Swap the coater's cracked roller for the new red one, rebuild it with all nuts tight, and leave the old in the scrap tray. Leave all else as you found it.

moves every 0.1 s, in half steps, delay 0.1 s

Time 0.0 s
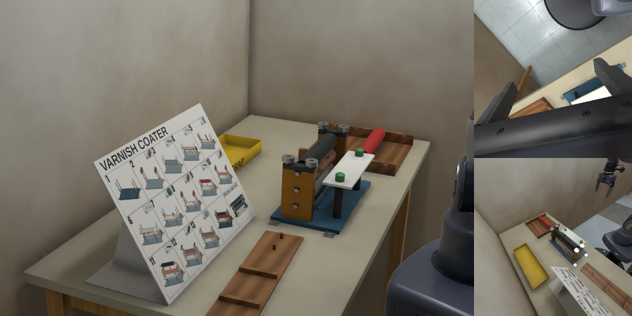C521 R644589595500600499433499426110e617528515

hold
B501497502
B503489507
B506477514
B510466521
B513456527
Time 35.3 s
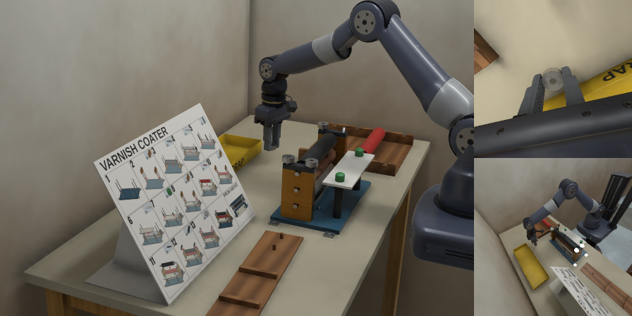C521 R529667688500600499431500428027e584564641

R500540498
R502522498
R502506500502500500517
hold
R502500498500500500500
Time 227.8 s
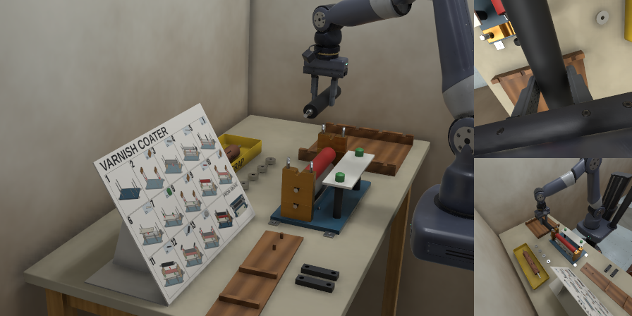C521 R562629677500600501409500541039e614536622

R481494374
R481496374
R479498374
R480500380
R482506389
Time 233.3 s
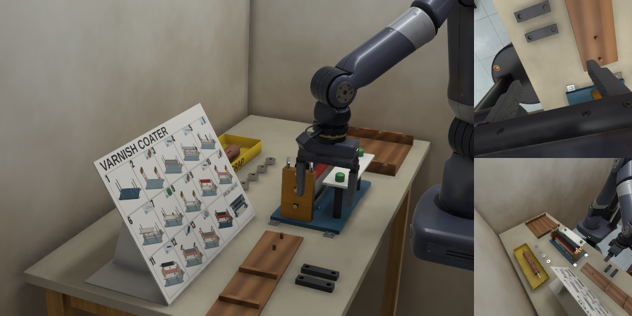C521 R548642547500600501409499541092e610534578

R498600467
R498576487
R500548498
R502522500498500500500
hold
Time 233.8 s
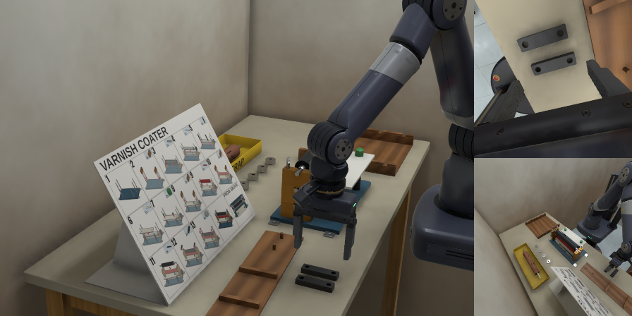C521 R548665539500600500409500541092e597543567

hold
R500498502
R500510502
R499532504
R499548504
R500550502
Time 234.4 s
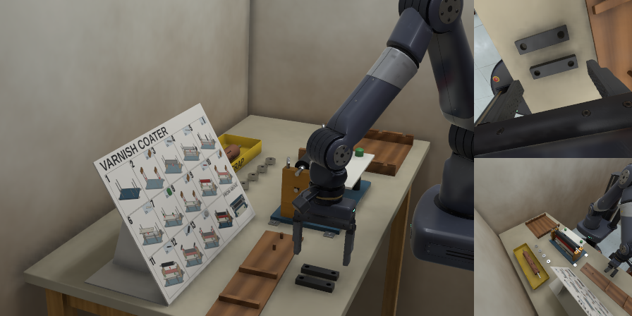C521 R548668539500600500409500541092e594544567

R500536500
hold
R502502502
R502498502500500500460
R502498502500500500460
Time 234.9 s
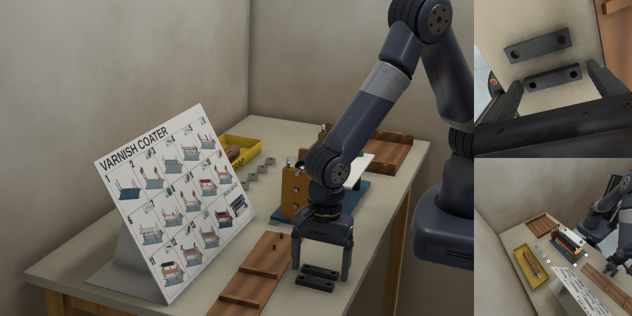C521 R547676539500600500409500541092e590548564

R500498500500500502460
R500498500500500502460
R502498500500500500460
R502500500500500500490
R502498502500500500490
R500498502500500500490
hold
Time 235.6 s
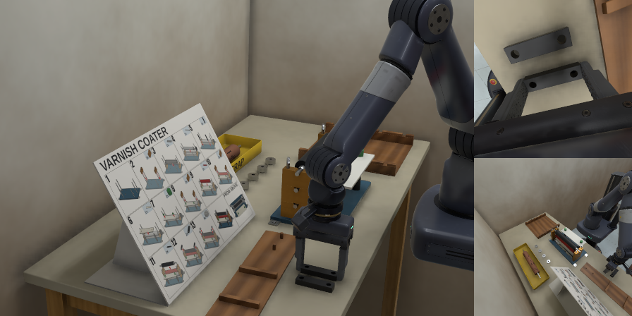C521 R547676539500600500409500541076e590548564

hold
R502498500
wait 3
R502474502
R502446502
R503416507
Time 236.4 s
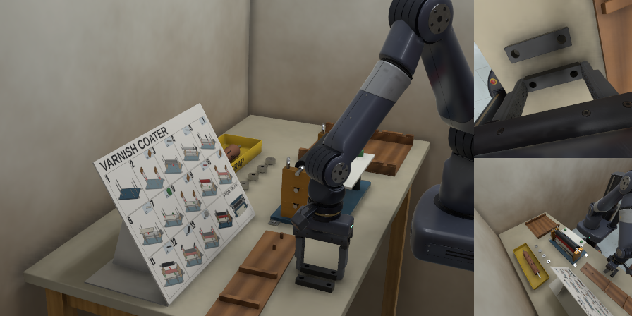C521 R547672539500600500409500541076e593545566

R504394513
R507380528
R510380547
R513390572
R516404590
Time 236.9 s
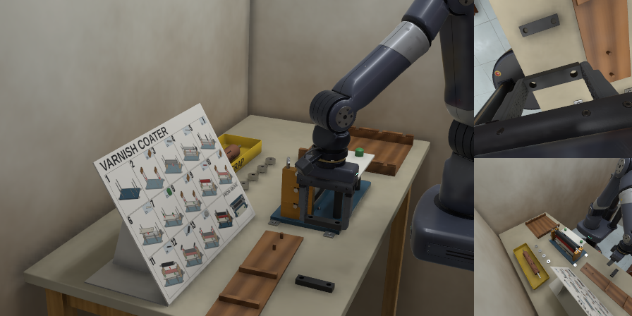C521 R548646545500600500409500541076e608535576

R519428607
R521448618
R521466628
R522480632
R523492637
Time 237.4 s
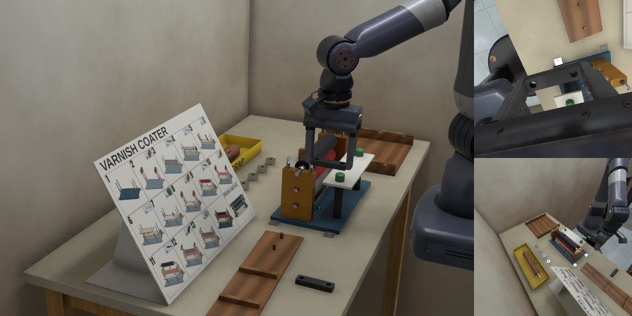C521 R553628573500600499409500541076e626528590

R522498634
R522502634
R523502639
R522502634
R522502634
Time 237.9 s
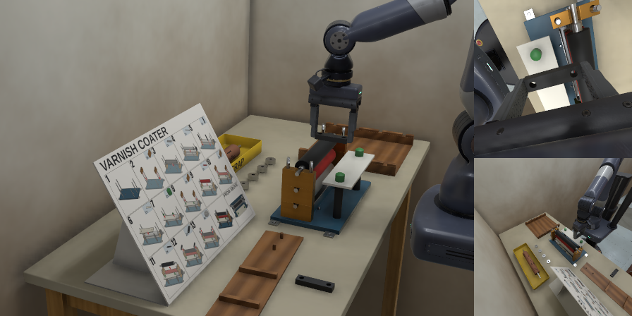C521 R560627613500600499409500541076e632528596

R522502634
R522502634504500501500
R522502632
R521504626
R515516594
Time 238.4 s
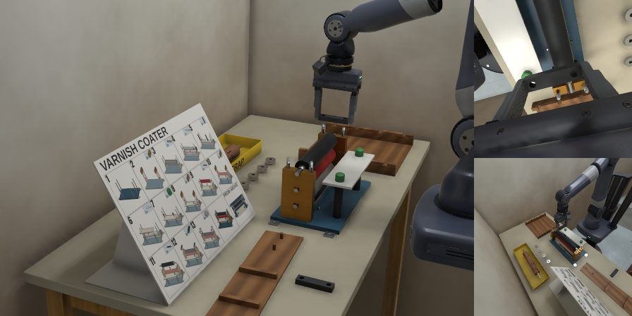C521 R566627645499600499409500541076e628528602

R509526563
R505530529
R502528511
R500518502
R500506500
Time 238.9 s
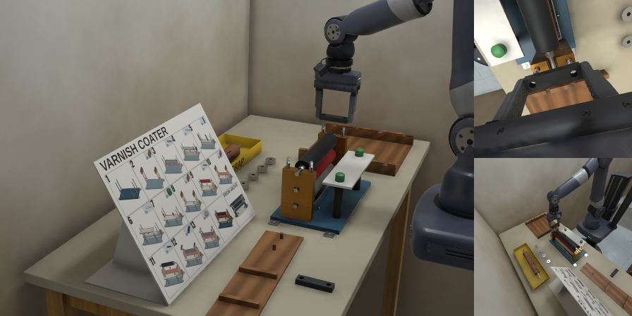C521 R568634659500600500409500541076e622531611

hold
hold
R502512498
R502526498
R500532498
R500526500
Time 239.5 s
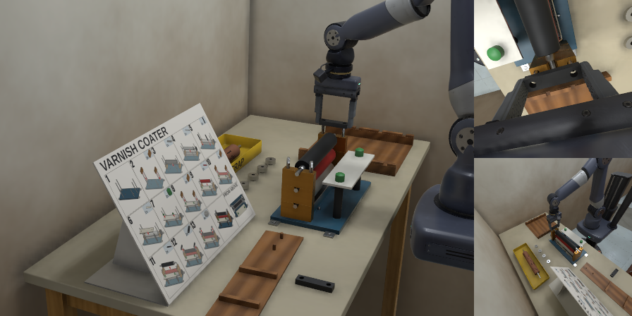C521 R568637659500600500409500541076e620531612

R500516500
hold
hold
hold
R502500500
R504502503
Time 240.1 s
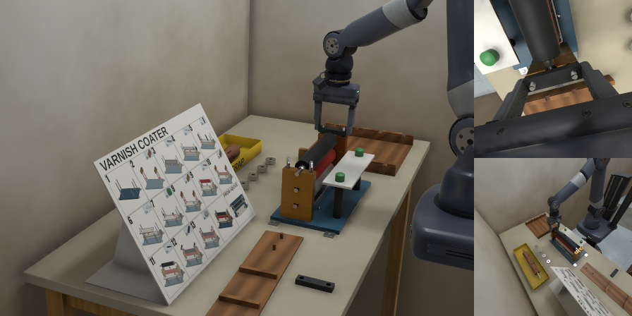C521 R568641659500600500409500541076e619532613

R502508502
R502512500
R502508500
R502504500500502500500
hold
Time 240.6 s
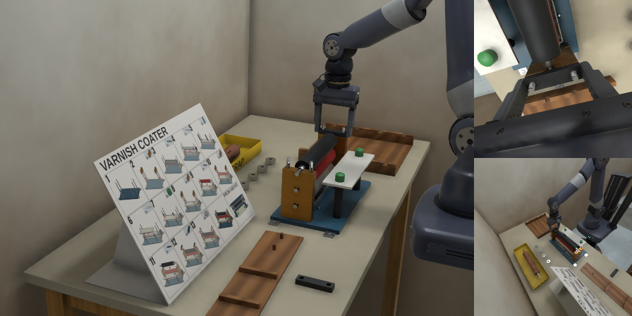C521 R568642659500600499409500541076e618532614

hold
R502506500502500500516
hold
hold
hold
R500492500
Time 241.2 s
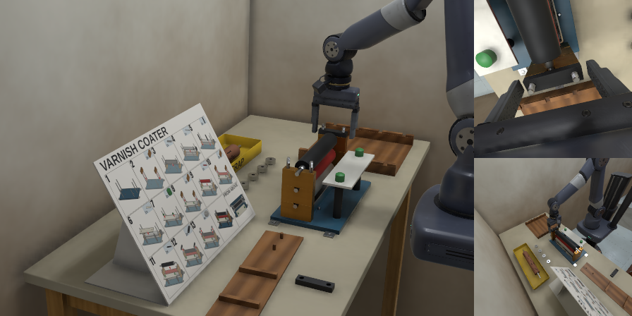C521 R568643659500600500409500541092e618532614

R500464500
R501436496
R500436480
R494454458
R486474424
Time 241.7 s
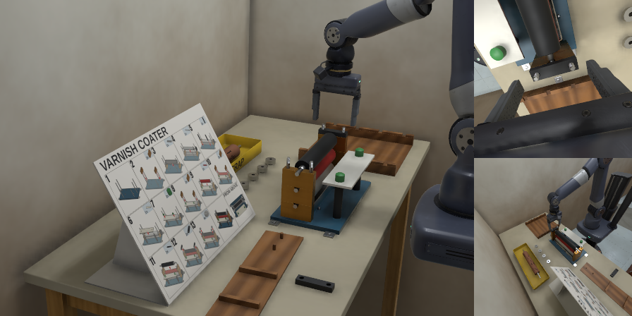C521 R568633657500600500409500541092e622530609

R481488393498500500500
R480498376
R478500370
R478500370
R478500370
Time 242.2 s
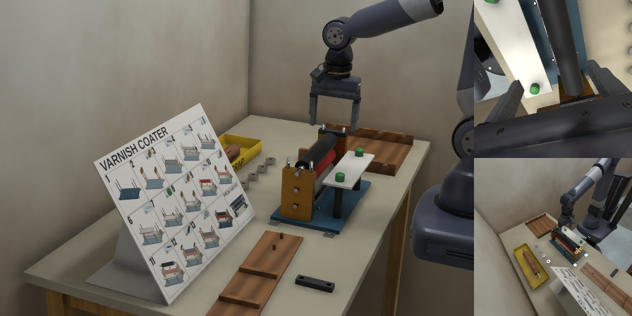C521 R563629630500600501409500541092e629528599

R478500370
R478500370
R477500372
R476500367
R478502370
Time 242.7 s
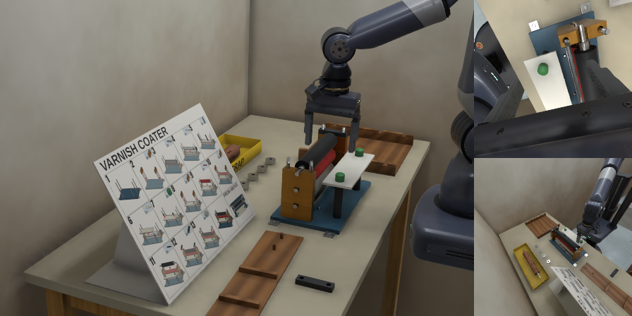C521 R555629591500600501409499541092e628528593

R476506367
R476514369
R476522369496500499500
R477534374
R478546380
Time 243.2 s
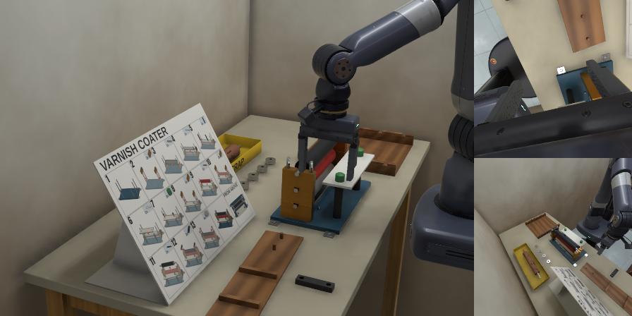C521 R549632559500600501409500541092e618530585

R480564388
R482580403
R486598424
R489604449
R494586477
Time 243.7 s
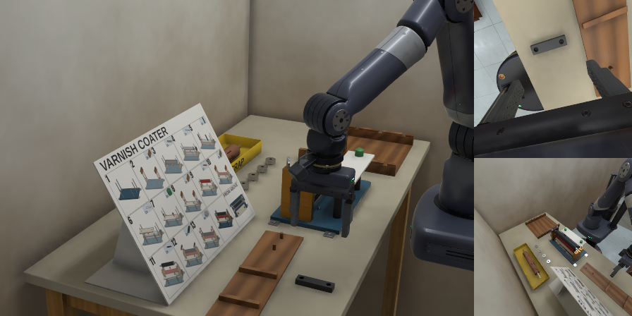C521 R544651532500600501409500541092e601540568

R498562491
R500534498
hold
hold
hold
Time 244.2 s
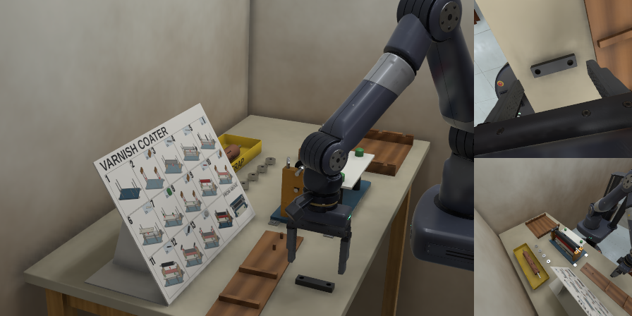C521 R544665528500600500409500541092e594547562

R501522504
R501544504
R499552504
R500544502
R502526502
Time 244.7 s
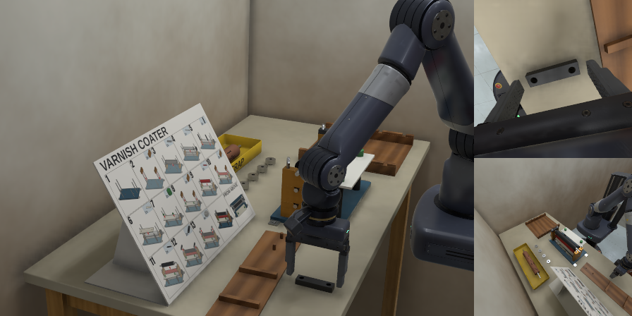C521 R543674529500600500409500541092e590550560

hold
hold
R502498500500500500460
R502498500500500500460
R502498500500500500460
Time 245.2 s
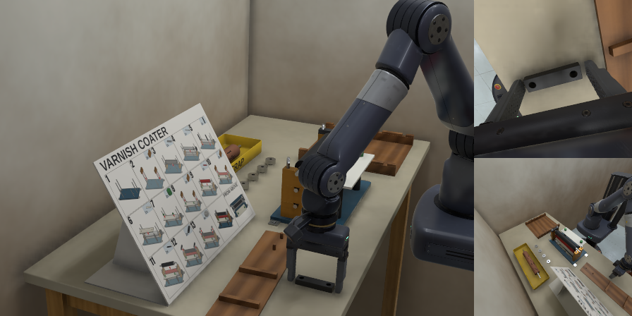C521 R544676529500600500409500541083e589552559

R502498502500500500460
R500498502500500500490
R500498500500500502490
R502498500500500502490
R502498500500500500500
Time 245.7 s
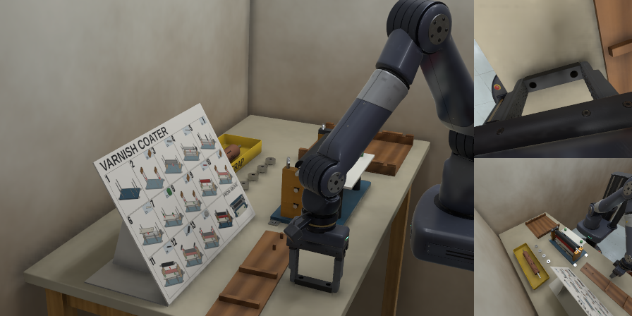C521 R543676528500600500409500541076e589552559

hold
hold
R502498502
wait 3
R502474500
R502446502
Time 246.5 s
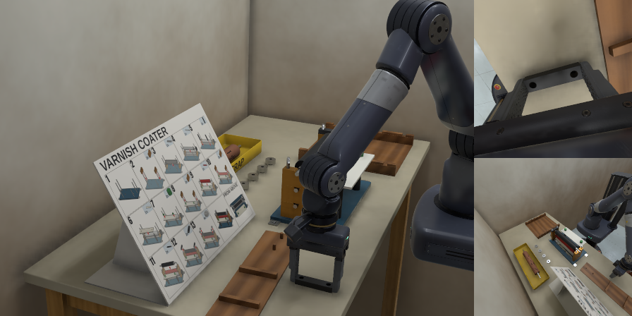C521 R544674528500600500409500541076e590551559

R501420506
R502404513
R501392527
R500390545
R498402565
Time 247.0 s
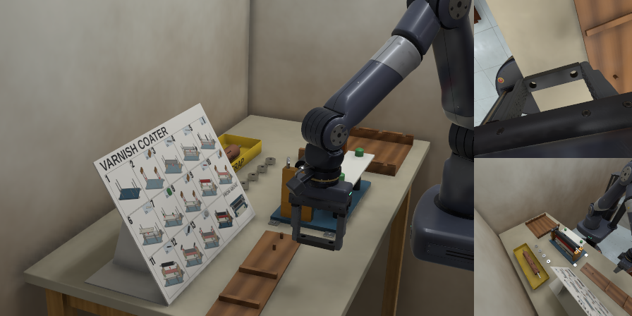C521 R543649534500600500409500541076e602539570

R497412583
R496426597
R494440607
R495458613
R494470619
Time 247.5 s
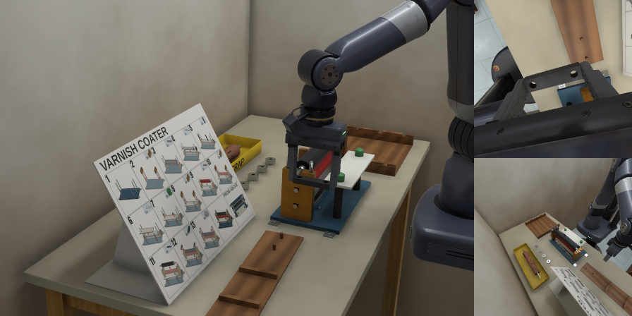C521 R542631560500600499409500541076e613532584

R494478621
R493486623
R494496617
R496502607
R497514581
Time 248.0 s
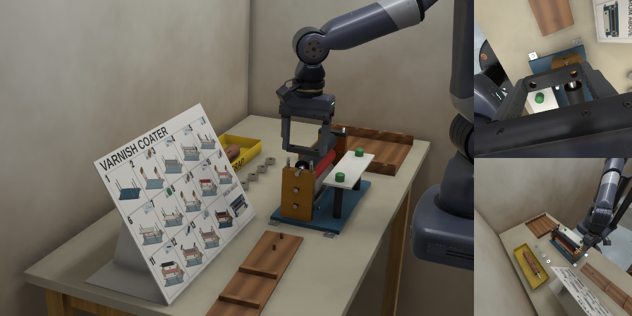C521 R541628591500600499409501541076e616530593

R498524553
R498530524
R499526508
R500516502
R502504500
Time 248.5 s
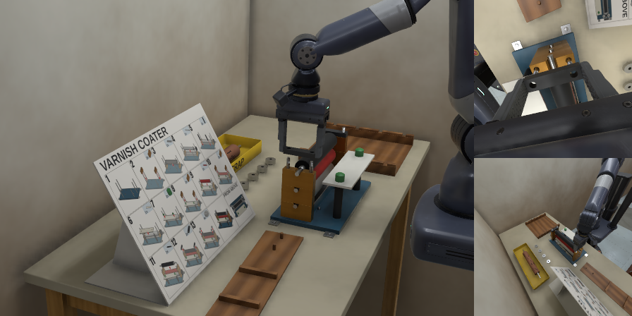C521 R540634598500600500409500541076e613531595

hold
hold
R502512500
R502526500
R500530500
R500526498
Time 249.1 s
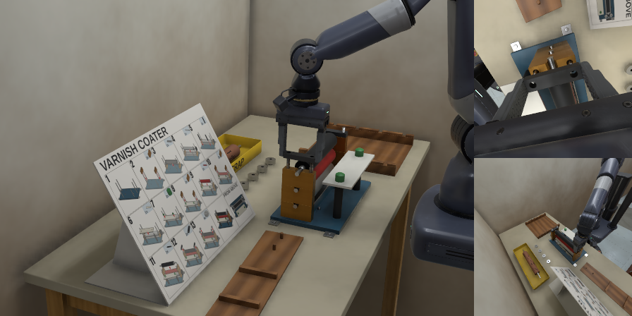C521 R540637598500600500409500541076e611532595

R502516498
hold
hold
hold
R500500500
R500502500
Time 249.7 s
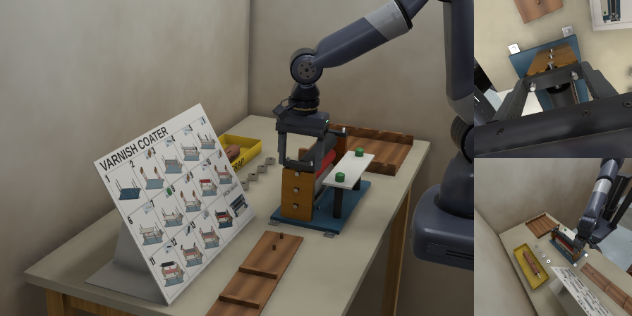C521 R540641597500600500409500541076e609533595

R500508500
R500512498
hold
hold
R500504500500500502516
hold
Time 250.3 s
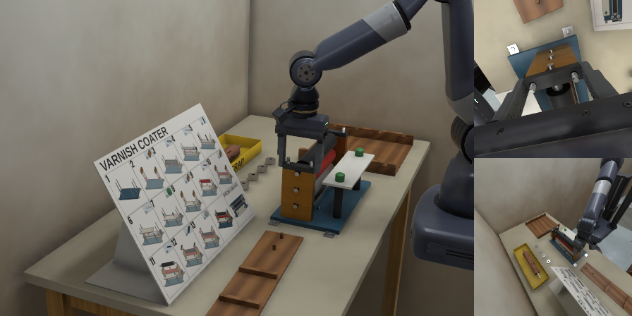C521 R540642597500600500409500541076e608533595

hold
R502500500
R502496500
R502486500
R502472500
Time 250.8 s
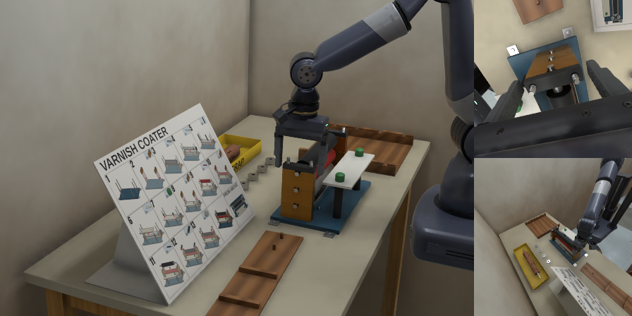C521 R540643597500600500409500541092e608533595

R502458500
R499454504500498498460
R490454519500490500460
R479460539500480500460
R457474567500466500464
